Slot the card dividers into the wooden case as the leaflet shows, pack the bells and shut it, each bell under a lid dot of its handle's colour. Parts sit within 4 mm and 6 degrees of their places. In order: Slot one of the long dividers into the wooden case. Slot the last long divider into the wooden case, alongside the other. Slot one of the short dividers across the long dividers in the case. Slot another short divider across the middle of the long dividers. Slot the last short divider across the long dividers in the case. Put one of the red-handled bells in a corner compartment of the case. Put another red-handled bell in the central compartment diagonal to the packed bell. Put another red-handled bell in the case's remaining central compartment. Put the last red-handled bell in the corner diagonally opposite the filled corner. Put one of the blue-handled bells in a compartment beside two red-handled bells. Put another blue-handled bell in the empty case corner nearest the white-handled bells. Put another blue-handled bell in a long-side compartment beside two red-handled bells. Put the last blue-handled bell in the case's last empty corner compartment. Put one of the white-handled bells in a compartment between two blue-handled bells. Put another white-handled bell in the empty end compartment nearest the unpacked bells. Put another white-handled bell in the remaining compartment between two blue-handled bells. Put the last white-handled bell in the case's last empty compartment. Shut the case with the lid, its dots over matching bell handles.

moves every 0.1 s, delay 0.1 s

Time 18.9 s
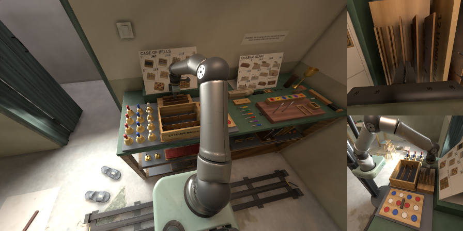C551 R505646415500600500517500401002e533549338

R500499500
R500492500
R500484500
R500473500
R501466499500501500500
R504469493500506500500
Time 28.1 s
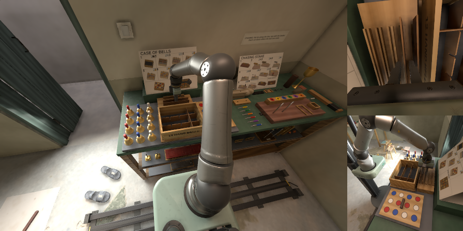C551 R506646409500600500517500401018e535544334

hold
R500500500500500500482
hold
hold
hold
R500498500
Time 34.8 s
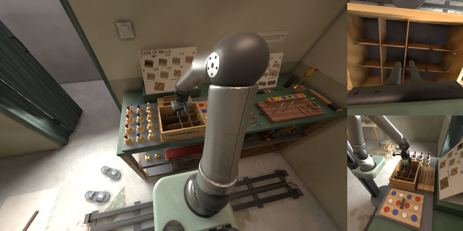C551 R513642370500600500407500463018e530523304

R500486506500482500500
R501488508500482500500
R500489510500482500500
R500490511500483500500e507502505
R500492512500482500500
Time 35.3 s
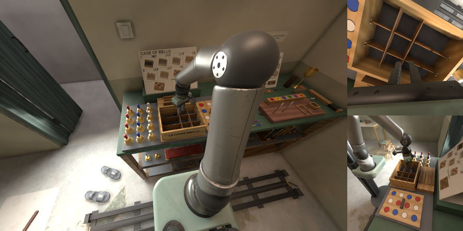C551 R513634374500600500428500431018e533523303

R501493514500482500500
R500494515500482500500
R500496517500482500500
R501497518500482500500
R500498519500483500500
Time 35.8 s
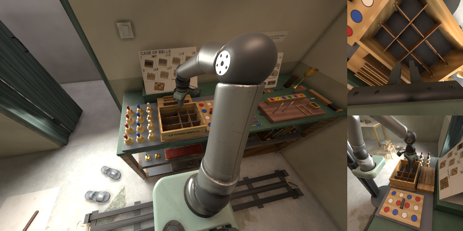C551 R513630383500600500456500410018e535526309

R500499520500483500500
R500500521500482500500
R501500521500482500500
R501500521501482500500
R500501521501482500500
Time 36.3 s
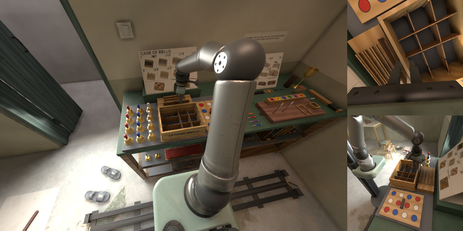C551 R514630394500600500489500401018e538531318

R500501520500483500500
R500500517500486500500
R500500512500490500500
R501500507500494500500
hold
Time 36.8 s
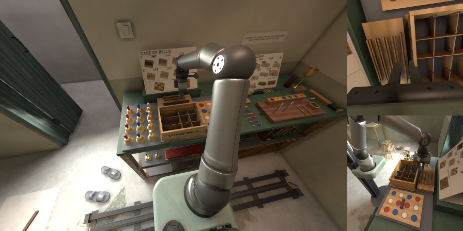C551 R514630403500600500516500401018e540536324

R500500500
hold
hold
R493509498
R486519497
R484529497
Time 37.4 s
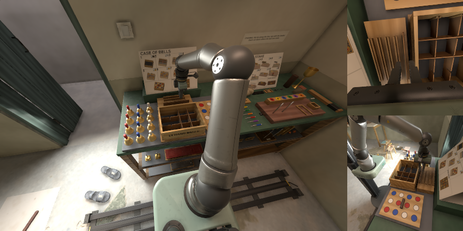C551 R512633403500600500517500401018e538537326

R486532498
R492526499
R497516499
R500507500
hold
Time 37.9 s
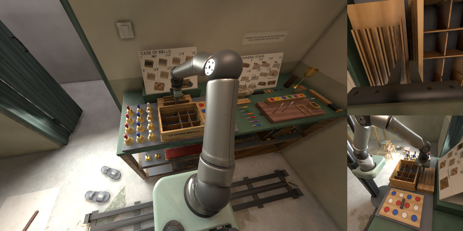C551 R507646402500600500517500401018e537541331

hold
R500499500501500500482
hold
hold
hold
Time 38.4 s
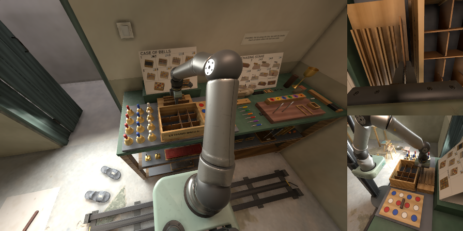C551 R507646402500600501517501401002e536540330

R500499500
R500493500
R500484500
R500474500
R500467499500501500500
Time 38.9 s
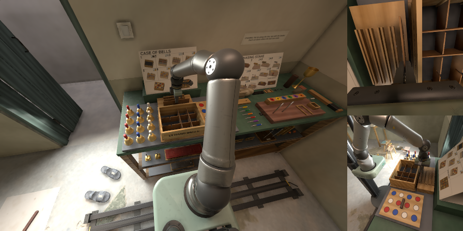C551 R507639402500600501517501401002e537538327

R498470494499506500500
R497478489499512500500
R496487486500515500500
R496494485500517500500
R496498485500518500500
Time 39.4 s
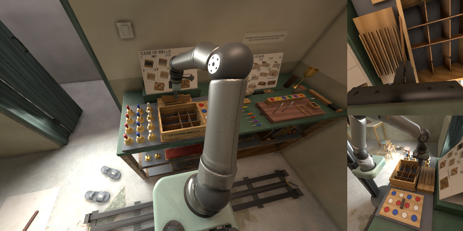C551 R506628396500600501494501400002e534532319

R496500484499518500500
R495500483499518500500
R496501484500518500500
R496501484500517500500
R496501485500517500500
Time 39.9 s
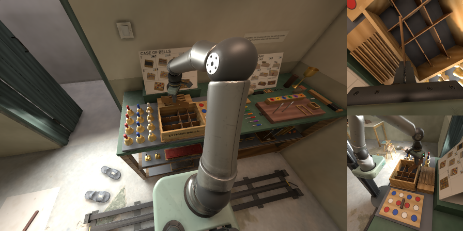C551 R503629387500600500461500408002e531527313

R496501485500518500500
R495500484500518500500
R495500484500518500500
R496501484500518500500
R496501484499517500500
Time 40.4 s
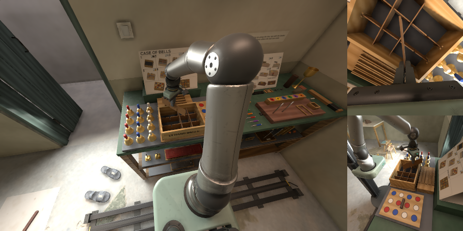C551 R501629379500600500431500427002e529524306

R496500484499517500500
R496501485500518500500
R496501484500518500500
R496501484500517500500
R496501486500516500500
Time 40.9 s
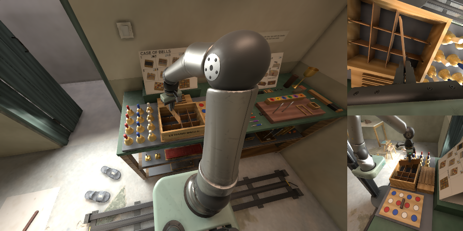C551 R498630370500600500411500455002e527522299

R497500489500513500500
R498500493500508500500
R499500496
R500500499500501500500
hold
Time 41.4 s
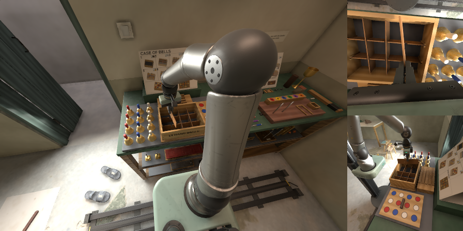C551 R497630366500600500405500467002e526521297

hold
R500507500
R499513500500501500500
R499516501500505500500
R500517500500509500500
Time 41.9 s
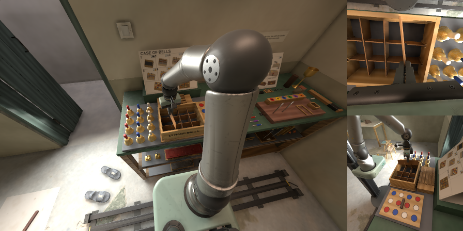C551 R497633366500600500405500469002e526521298

R500519500500510500500
R500520500500509500500
R500523500500505500500
R500524500
R500520499
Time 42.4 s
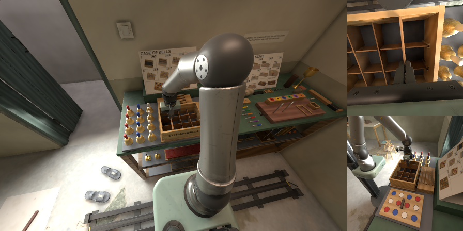C551 R497645367500600500401500483002e524524305

R500514500
R500515500
R500517500
R500514500
R500508500
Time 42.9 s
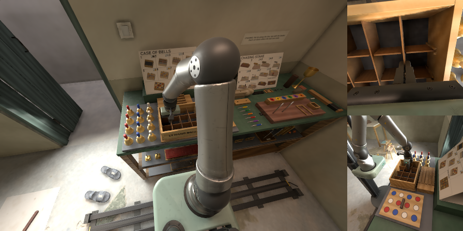C551 R497654366500600500402500483002e522528312

R500504500
hold
R500501500
hold
R500501500500500500516
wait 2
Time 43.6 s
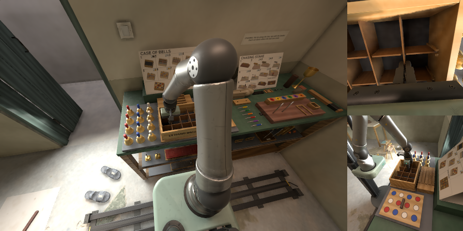C551 R497656366500600500401500483016e522528313

hold
R500498500
R500490500
R500479500
R500465500
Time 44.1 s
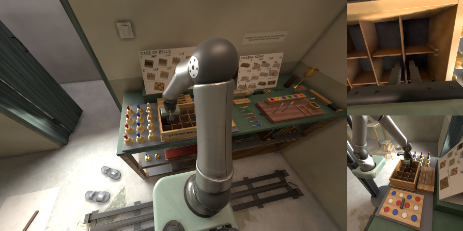C551 R497654366500600500402500483018e522528312

R497454500
R485458498
R472471496
R458488494
R449499493500500500522
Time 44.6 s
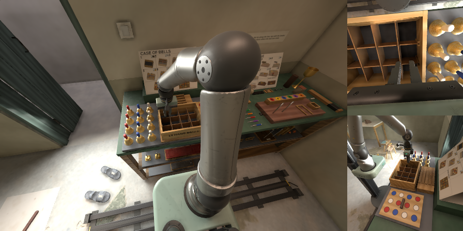C551 R491634366500600500401500483018e523522300

R445504492
R446504492
R446504492
R446505492
R446506492
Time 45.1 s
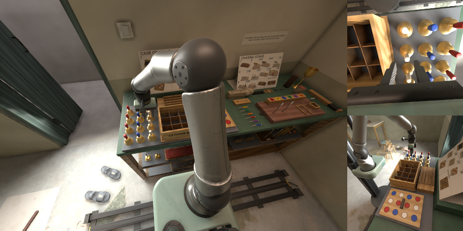C551 R458635361501600500401501483040e508528307

R446506493e474516514
R447509493
R451512493
R464514494
R479514497
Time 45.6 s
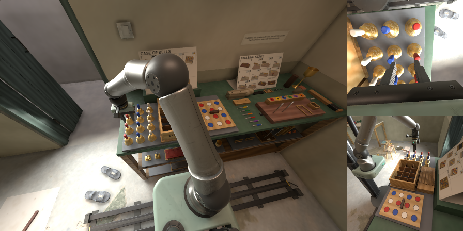C551 R430640358501600500401501483040e493538314

R492508500
hold
hold
R500500500
hold
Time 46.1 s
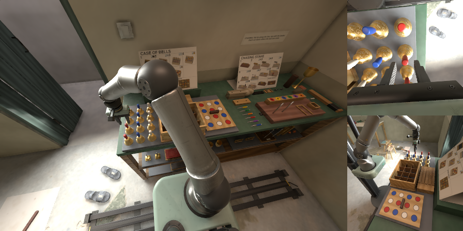C551 R426643357500600500401500483040e491539314

R500505500
R501514500
R501520500
R500519500
R500512500
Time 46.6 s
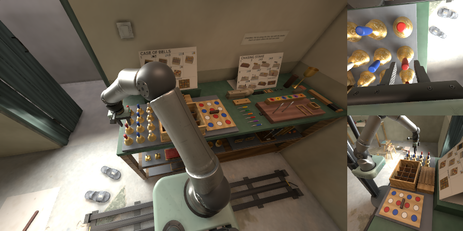C551 R426651357500600500401500483040e489542316

R500505500
hold
hold
R500500500500500500460
hold
hold
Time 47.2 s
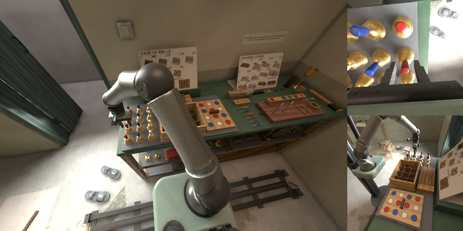C551 R426652357500600500401500483022e489542317

hold
hold
hold
R500491500
R500481500
R502467500
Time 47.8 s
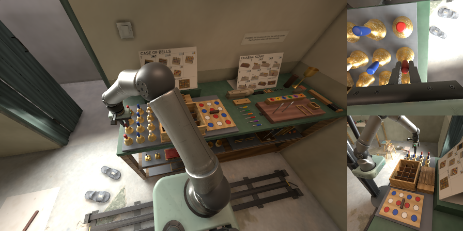C551 R426648357500600500402500483016e490541315

R505456500
R513453498
R522457497
R533466496
R542477495
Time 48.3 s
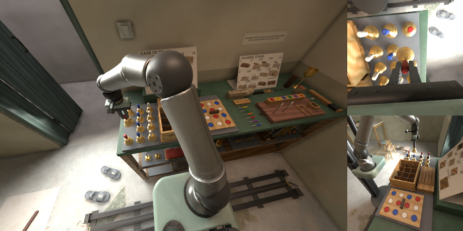C551 R434627356500600500402500483016e499532308

R548488495
R550496495
R550500494
R550500494
R551500494
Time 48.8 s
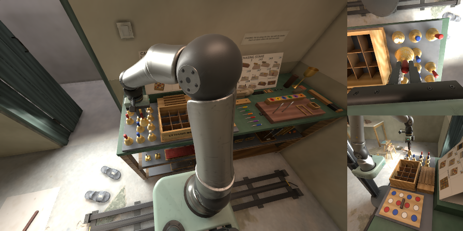C551 R463622353500600500402500483016e517521293

R551501494
R550501495
R547500495
R536500496
R523500497
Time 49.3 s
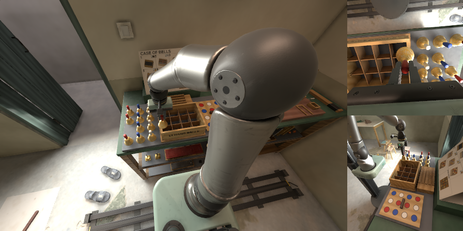C551 R488623349500600500401500483016e525517283

R511500499
R503500500
hold
hold
R500509500
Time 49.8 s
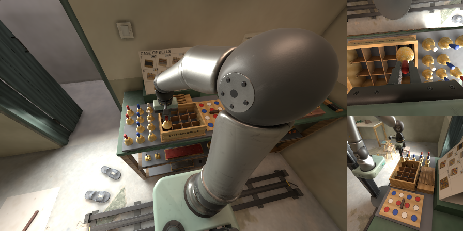C551 R492623349500600500401500483016e526517280

R499520500
R499532501
R500540500
R500543500
R500540500
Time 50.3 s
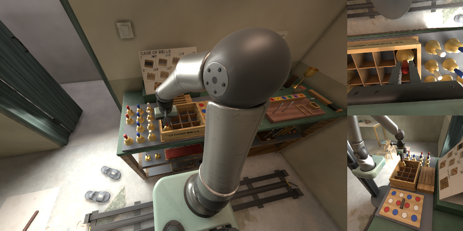C551 R492639349500600500401500483016e524518289

R500528500
R500514500
hold
R500501500
hold
hold
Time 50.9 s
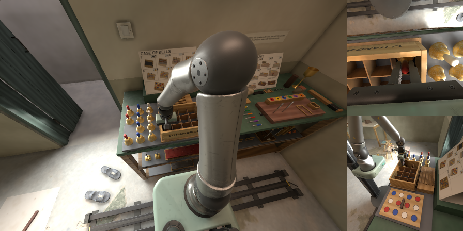C551 R492650349500600500401500483016e521522298

R500500500500500500510
hold
hold
hold
R500495500
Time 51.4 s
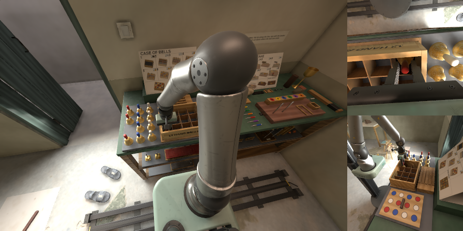C551 R492650349500600500401500483026e521522298

R500486500
R499473499
R496460499
R485462497
R469477494
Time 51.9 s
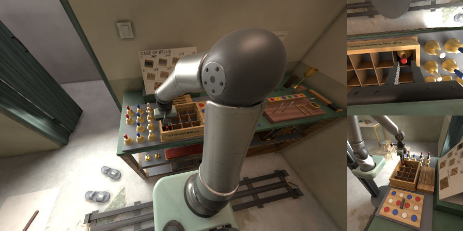C551 R489634349500600501401500483026e523518288

R455493492499500500514
R449502490
R447506489
R446507489
R446507490
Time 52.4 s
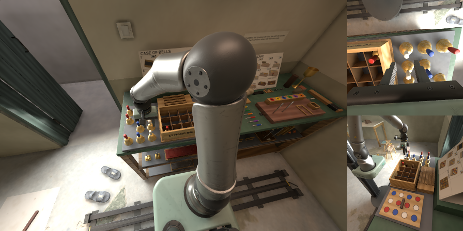C551 R461634343500600500401500483040e514521294

R446508489
R447511489
R449513490
R458515492
R473515494e481513511
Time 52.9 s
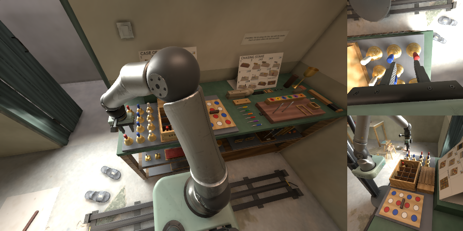C551 R433640338500600499401500483040e498530303

R487512498e490508508
R495505500e497504503
Re500501500
hold
hold
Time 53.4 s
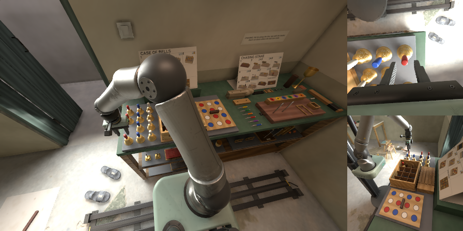C551 R429643338500600500401500483040e495532305

R501510500
R501519500
R501520500
R501516500
R500508500
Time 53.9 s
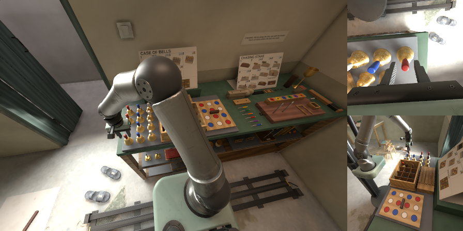C551 R430651338500600500401500483040e492534307

R500503500
hold
R500500500500500500460
hold
hold
hold
